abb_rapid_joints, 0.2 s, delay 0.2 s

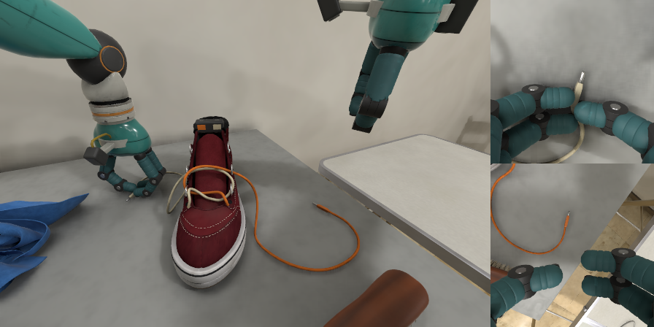R joints 78 70 -62 122 82 -87 108, 424 -217 967, 18 -2 -98, 76 -63 15, 14, tips 0 -16 129, 12 15 131, -12 15 130. L joints 96 28 -111 56 114 -60 -65, 568 114 799, -1 0 -100, 27 96 0, 0, tips 0 10 129, 12 -6 131, -12 -3 129. Torso joints 480. Base. Head -12 30. Camera 196 -19 1059, 85 -18 -50, -21 -98 0
T_ROB_R: MoveAbsJ [78.0,70.4,-62.0,122.0,81.9,-87.4,108.1], vmax, fine, tool0;
T_ROB_R: g_MoveTo 13.9;
T_ROB_R: Set_thumb [0.0,-16.2,129.4];
T_ROB_R: Set_index [11.5,14.9,130.6];
T_ROB_R: Set_middle [-11.5,14.7,130.4];
T_ROB_L: MoveAbsJ [95.9,28.5,-110.8,56.2,113.9,-59.6,-65.1], vmax, fine, tool0;
T_ROB_L: g_MoveTo 0.0;
T_ROB_L: Set_thumb [0.0,10.3,129.2];
T_ROB_L: Set_index [11.5,-6.4,130.5];
T_ROB_L: Set_middle [-11.5,-2.7,129.4];
Set_torso [479.8];
Set_base [0.0,0.0,0.0];
Set_head [-12.0,30.1];

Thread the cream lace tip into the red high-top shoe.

T_ROB_R: g_MoveTo 13.6;
T_ROB_R: Set_thumb [0.0,-16.1,129.4];
T_ROB_R: Set_index [11.5,14.7,130.5];
T_ROB_R: Set_middle [-11.5,14.1,130.2];
T_ROB_L: MoveAbsJ [96.3,28.8,-110.7,56.8,113.9,-59.7,-64.9], vmax, fine, tool0;
T_ROB_L: Set_thumb [0.0,7.1,127.7];
T_ROB_L: Set_index [11.5,-2.3,128.5];
T_ROB_L: Set_middle [-11.5,-1.7,128.9];
